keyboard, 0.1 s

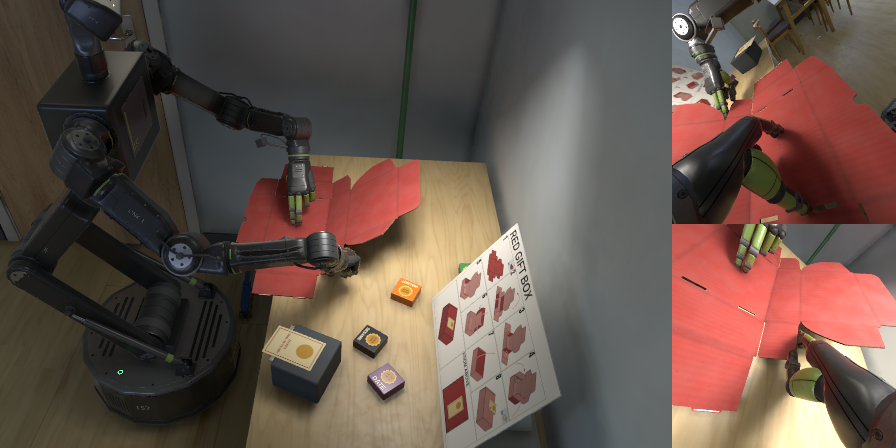R 21 1090 990, 4 100 -8, 39 6 92, 45, tips 29 83 88, 25 147 93, 4 139 114, -10 38 59, -22 37 55. L -95 1091 1278, 1 100 1, -7 -1 100, 96, tips 15 12 123, 23 -106 124, 6 -107 125, -10 -40 66, -22 -39 60. Base. Camera 1888, 1 67 74, 100 -2 0

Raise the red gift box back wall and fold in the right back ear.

R> thumb 0 0 2 L> middle 0 1 0
